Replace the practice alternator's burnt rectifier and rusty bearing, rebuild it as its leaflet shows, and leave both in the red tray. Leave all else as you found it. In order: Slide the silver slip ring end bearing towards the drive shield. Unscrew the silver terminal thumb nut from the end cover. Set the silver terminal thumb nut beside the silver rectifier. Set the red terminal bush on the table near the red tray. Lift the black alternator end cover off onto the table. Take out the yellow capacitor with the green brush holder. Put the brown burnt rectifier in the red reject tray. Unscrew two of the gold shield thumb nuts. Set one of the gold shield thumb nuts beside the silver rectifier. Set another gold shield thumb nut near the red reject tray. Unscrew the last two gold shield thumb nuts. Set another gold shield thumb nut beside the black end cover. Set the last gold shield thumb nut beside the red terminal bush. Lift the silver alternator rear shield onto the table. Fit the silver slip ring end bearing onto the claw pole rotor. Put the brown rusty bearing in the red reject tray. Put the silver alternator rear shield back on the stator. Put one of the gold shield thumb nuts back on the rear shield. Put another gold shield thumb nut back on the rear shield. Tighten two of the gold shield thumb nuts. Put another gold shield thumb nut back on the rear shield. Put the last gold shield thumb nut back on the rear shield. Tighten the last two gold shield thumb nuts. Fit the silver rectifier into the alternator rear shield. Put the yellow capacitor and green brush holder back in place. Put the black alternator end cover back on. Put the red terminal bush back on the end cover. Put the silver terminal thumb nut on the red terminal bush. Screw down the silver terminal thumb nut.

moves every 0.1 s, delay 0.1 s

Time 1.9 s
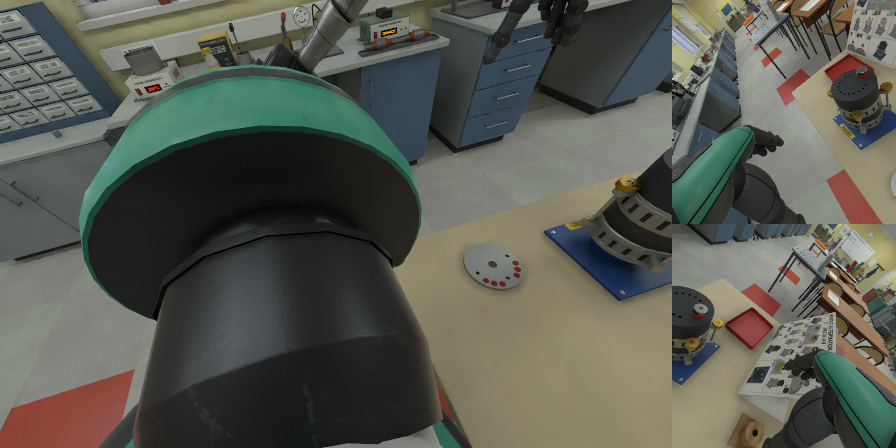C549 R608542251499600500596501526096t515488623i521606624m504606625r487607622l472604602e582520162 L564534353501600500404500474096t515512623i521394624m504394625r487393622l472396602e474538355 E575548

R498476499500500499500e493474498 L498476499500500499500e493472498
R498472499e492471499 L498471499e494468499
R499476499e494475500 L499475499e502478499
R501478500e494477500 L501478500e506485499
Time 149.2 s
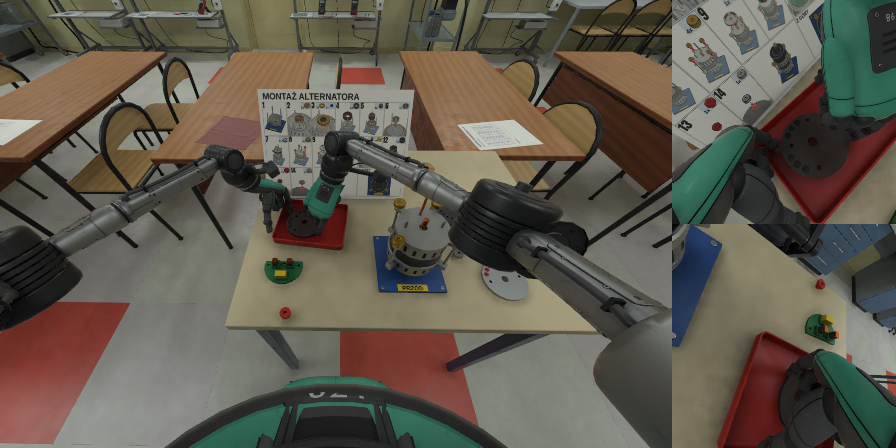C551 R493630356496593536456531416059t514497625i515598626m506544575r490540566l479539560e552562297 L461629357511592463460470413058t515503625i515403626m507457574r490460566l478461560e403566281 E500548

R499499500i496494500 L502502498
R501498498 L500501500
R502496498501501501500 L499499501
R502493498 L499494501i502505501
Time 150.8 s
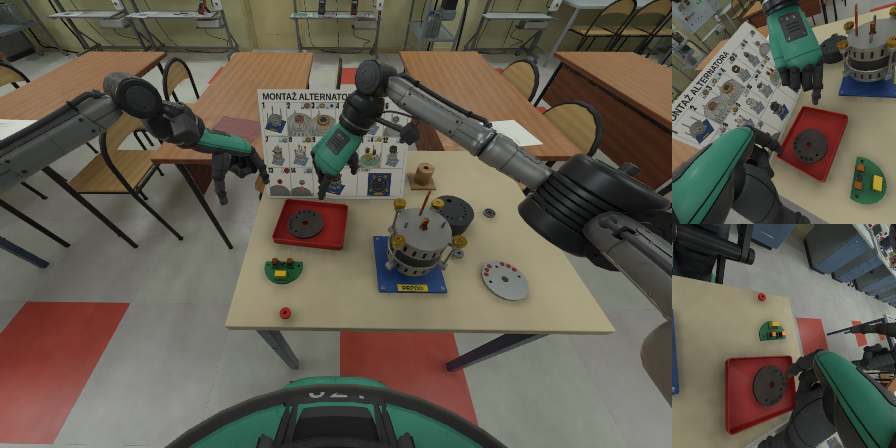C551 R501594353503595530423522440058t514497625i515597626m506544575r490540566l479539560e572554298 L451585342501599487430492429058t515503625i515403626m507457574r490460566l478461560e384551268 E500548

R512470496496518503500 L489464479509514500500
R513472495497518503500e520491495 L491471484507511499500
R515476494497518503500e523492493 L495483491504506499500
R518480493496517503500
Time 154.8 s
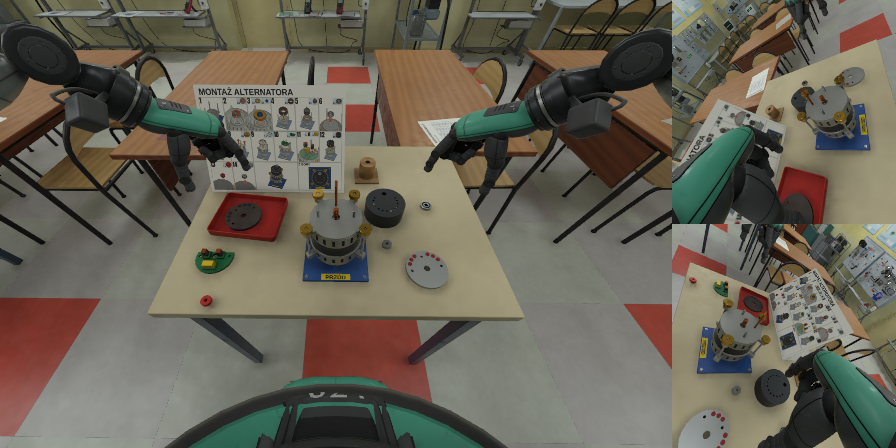C551 R552572332500600500419500558058t514497625i515597626m506544575r490540566l479539560e624543255 L447571334501600500418501443058t515503625i515403626m507457574r490460566l478461560e378544257 E500548

hold
hold
hold
hold
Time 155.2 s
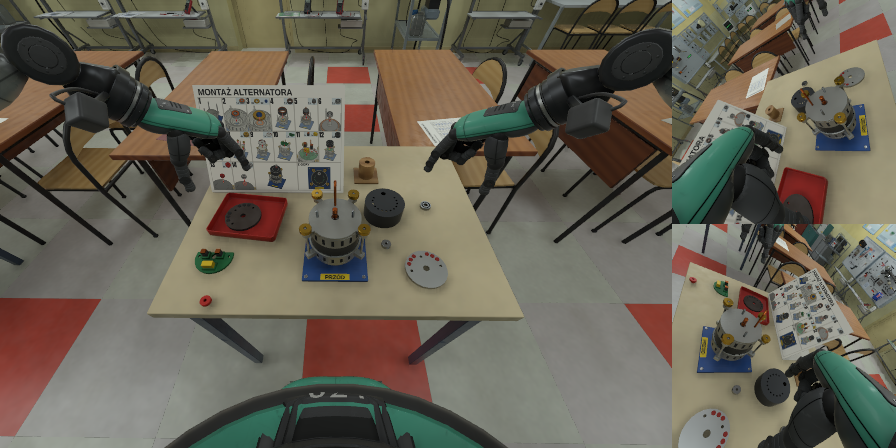C551 R552573332500600500419500558058t514497625i515597626m506544575r490540566l479539560e622543255 L447571334500600500418500443058t515503625i515403626m507457574r490460566l478461560e377544257 E500548

hold
hold
R490505497500501500500t500502500i500498500 L513504504500499500500t500497500i500502500
R477510494t500508500i500493500 L526510508t500492500i500507500
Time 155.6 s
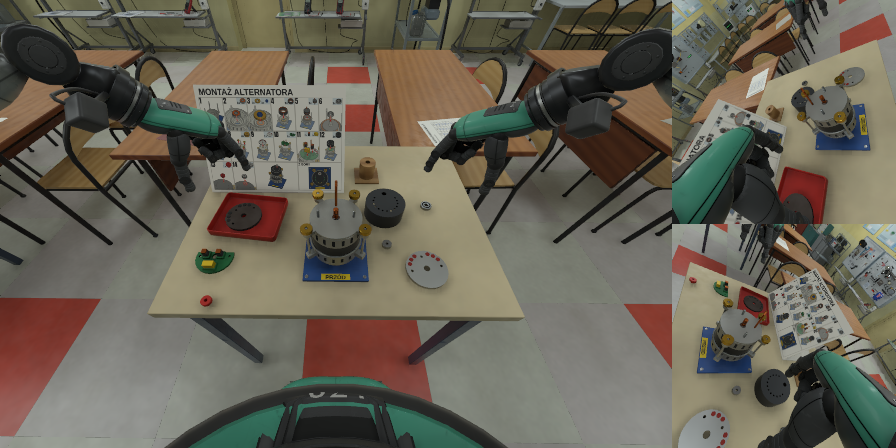C551 R552573332500600500419500559058t514497625i515597626m506544575r490540566l479539560e623543255 L447571334500600500418500443058t515503625i515404626m507457574r490460566l478461560e377544257 E500548

R467515492500502500500t500511500i500490500 L537515512500498500500t500489500i500510500
R460518490500503500500t500510500i500490500 L542517515500497500500t500490500i500509500
R457520489500503500500t500510500i500491500 L546518516501497500500t500490500i500509500
R457520489500502500500t500510500i500490500 L547518515501497500500t500490500i500509500
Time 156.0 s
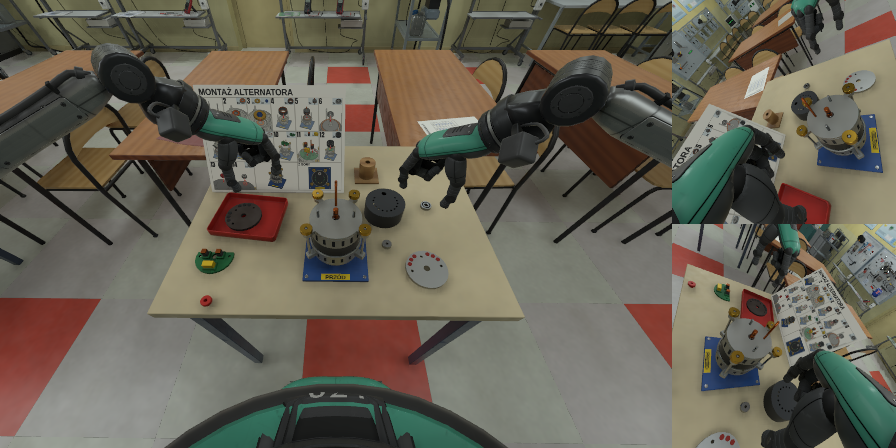C551 R536580327500600499421500561042t515508625i515585626m506544575r490540566l479539560e620547260 L464578340500600499420500440041t515492625i515414626m507457574r490460566l478461560e384550268 E500548

R458519488500502500500t500509500i500490500 L546518515501497500500t500491500i500509500
R459518488501503501500t500509500i500494500 L545518515501497500500t500491500i500510500
R466516491t500507500i500494500 L538517512t500497499i500506499e526508521
R475513493500501500500t500502500 L529514509501499500500t502483496i502519495m500500498r500500498l501499498
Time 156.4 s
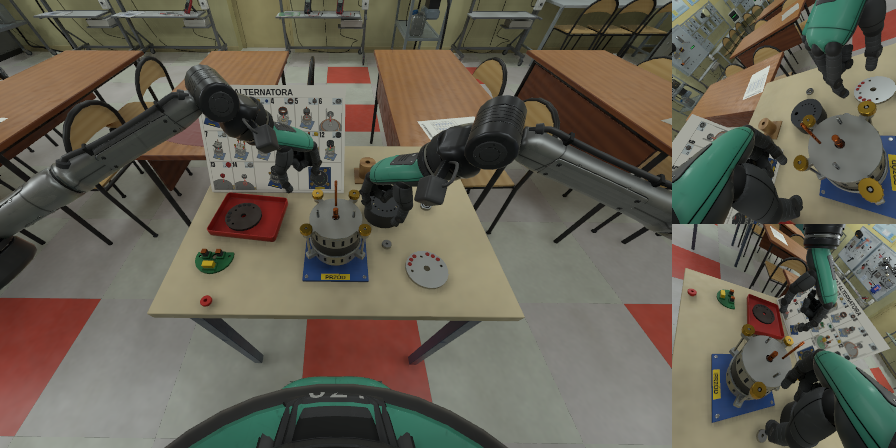C551 R518588323500600500423500564026t514519625i515576626m506544574r490540566l479539560e613555269 L483586346500600499422500437024t515481625i515426626m507457574r490460566l478461560e397556281 E500548

R486508496500501500500i500496499 L515507505t501499500i500502500m500499501r500500501l501500500
Rt501501500 L505502501t501493499i501508499m500499500r500500499
Lt499506502i499492502m499500502r500500501l500500501
hold
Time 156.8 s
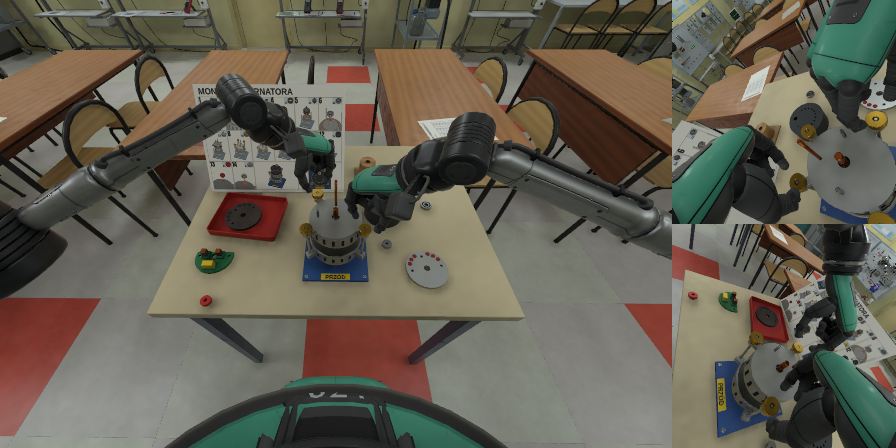C551 R513591321500600500424500565022t515521625i515572625m506544574r490540566l479539560e609558272 L489589348500600500423500437013t516474623i516435625m507456574r490460565l479461559e403558285 E500548

R501501500 L499501500i499494501
R501508500 L499508501500499500500
R500514500e501501497 L500515500
R500515500 L500516500
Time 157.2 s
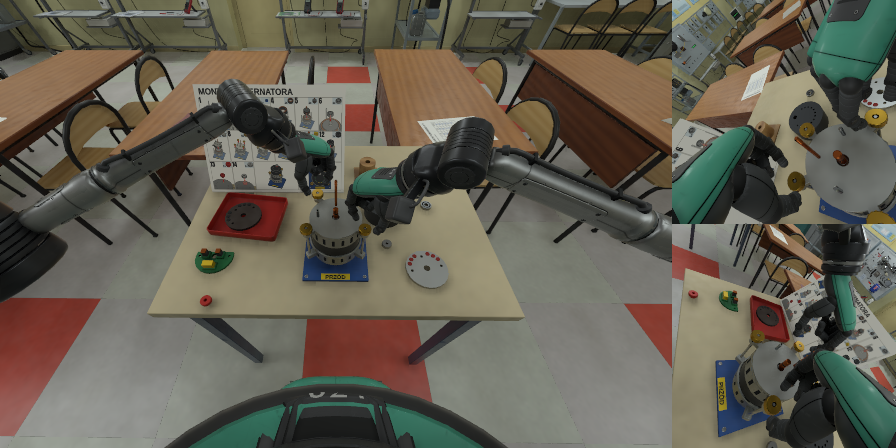C551 R514593321500600500424500565021t515522625i515572625m506544574r490540566l479539560e609559272 L489591348500600500423500436020t515478625i515429626m506457575r490460566l479461560e403558285 E500548

R500513500 L500514500
R500509499 L500509500
hold
Ri500500501
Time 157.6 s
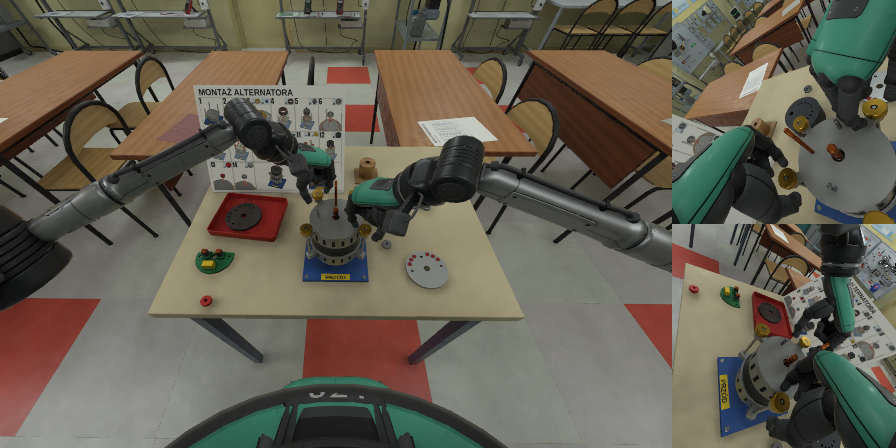C551 R514598321499600500424500565021t515522625i515571625m506544574r490540566l479539560e609560271 L489596349500600500423500436020t515478625i515429626m506457575r490460566l479461560e403561284 E500548

R500501500500500499500
hold
hold
R508501503 L502498492
R514500505 L503496485500501499500
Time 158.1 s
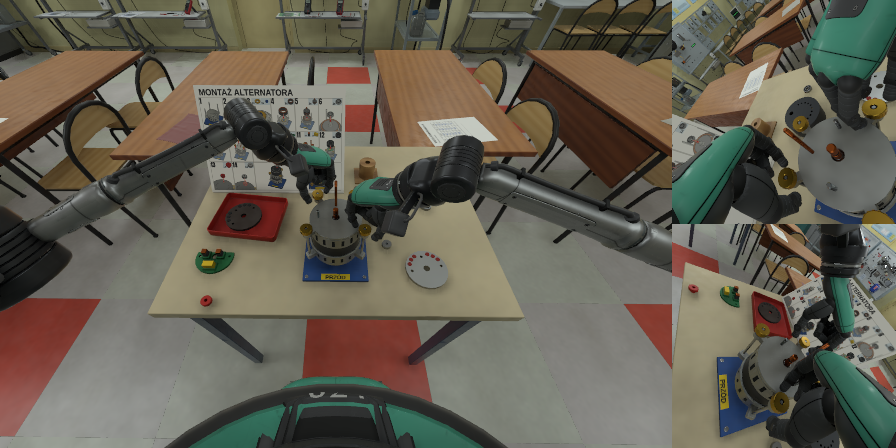C551 R513597322500600500424500565020t515522625i515571626m506544574r490540566l479539560e609560271 L489596349500600500423500436020t515478625i515429626m506457575r490460566l479461560e403561284 E500548

R515500499i499501500 L497497486
R511500492 L491499492
R502499491 L492500500
R495500494i500496499 L495500506
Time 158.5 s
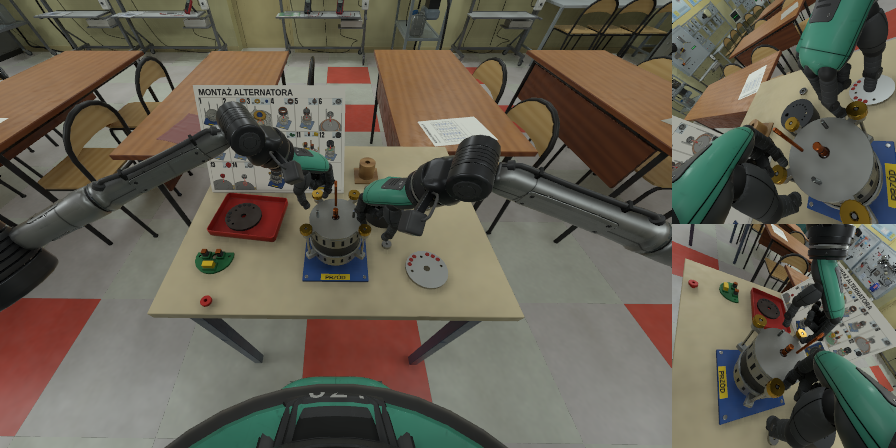C551 R519597321500600500424500565023t515522625i514576626m506544575r490540566l479539560e613558267 L488595343501600500423501437021t515478625i515428626m506457575r490460566l479461560e399561281 E500548

R492500494i501492499 L495500509
R492500492499499500500i502491499 L493500509i499503499
R493500491i502490499 L491500507i498504499
R494500489i503488499 L490500505i498506499
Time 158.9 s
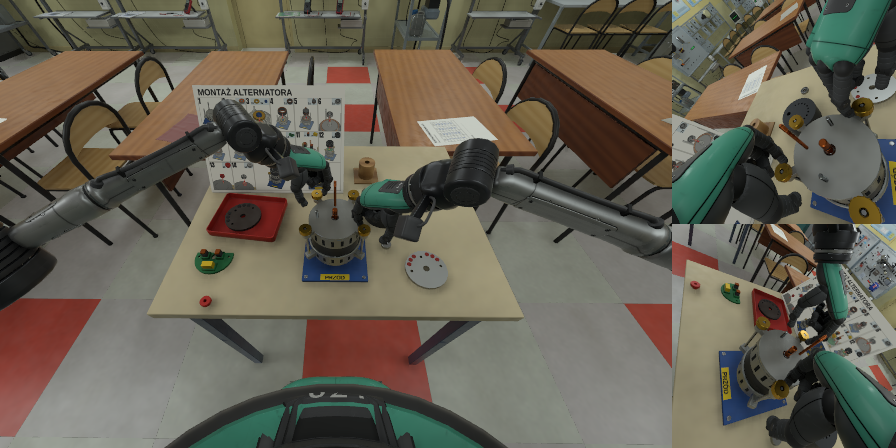C551 R517597319500600500424500565024t515522625i513579626m506544575r490540566l479539560e611559268 L486595346501600500422501437023t515478625i516424626m506457575r490460566l479461560e399560281 E500548

R497500487i503486498 L488499502i499508499
R501500487i503485498 L488499499i500510499
R507500490i502485498 L491500495i501511499
R508499493i500488498 L494500493i502512499
